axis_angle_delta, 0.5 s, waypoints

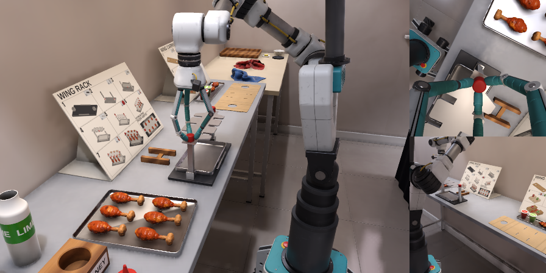R 351 291 1001, 0 0 -100, 99 17 0, 17, tips 0 -14 199, 15 10 199, -11 7 199. Base. Camera -52 1039 1399, 39 -81 -43, -90 -43 0

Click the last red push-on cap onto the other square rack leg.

position: 0.0 0.0 -0.3; rotation: 0.99 0.09 -0.06 0.1; gripper: 1.9; thumb: 0.0 -0.2 0.0; index: 0.1 0.0 0.0; middle: -0.1 0.1 0.0
